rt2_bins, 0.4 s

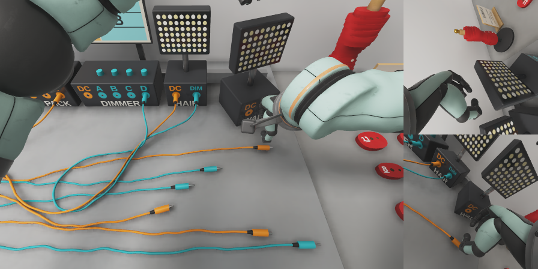R 508 -137 875, 0 1 -100, 100 -6 0, 10, tips 15 23 90, 14 56 92, 6 37 63. L 658 -97 1070, 45 36 -82, -62 79 0, 9, tips 15 -24 91, 15 -54 92, 6 -36 62. Base. Head 0 34. Camera 245 -6 1202, 61 0 -79, 0 -100 0

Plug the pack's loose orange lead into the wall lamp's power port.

0 128 128 128 128 128 128 221 128 128 128 128 128 128 128 128 128 128 128 128 128 128 128 227 128 128 128 128 128 128 128 128 128 128 103 128 128 128
